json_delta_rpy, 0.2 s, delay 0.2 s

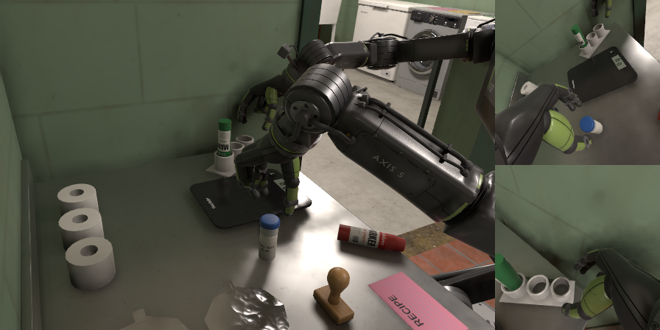R 628 23 84, 16 45 -88, 91 -42 -5, 64, tips 15 7 125, 23 86 125, 6 86 125, -10 40 66, -21 39 60. L 476 413 116, -10 -3 -99, -82 57 7, 54, tips 15 -13 125, 24 -81 125, 6 -82 125, -10 -40 66, -22 -39 60. Camera 365 937 457, 25 -85 -47, -95 -31 5

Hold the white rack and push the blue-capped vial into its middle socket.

{"right": {"position": {"x": 0.8, "y": 4.1, "z": -7.1}, "rotation": {"roll": 0.7, "pitch": 0.0, "yaw": 0.0}, "grip": 0.58, "thumb": {"thumb_x": -0.1, "thumb_y": 7.6, "thumb_z": -0.5}, "index": {"index_x": -0.5, "index_y": -3.2, "index_z": 0.0}, "middle": {"middle_x": -0.5, "middle_y": -4.1, "middle_z": -0.5}, "ring": {"ring_x": 0.0, "ring_y": 0.0, "ring_z": -1.5}, "little": {"little_x": -0.5, "little_y": -0.1, "little_z": -2.0}}, "left": {"position": {"x": 0.8, "y": 0.8, "z": -10.5}, "rotation": {"roll": 0.2, "pitch": 0.2, "yaw": 0.0}, "grip": 0.48, "thumb": {"thumb_x": 0.0, "thumb_y": -4.6, "thumb_z": -0.5}, "index": {"index_x": 0.0, "index_y": 3.2, "index_z": 0.0}, "middle": {"middle_x": 0.0, "middle_y": 3.1, "middle_z": 0.0}}}
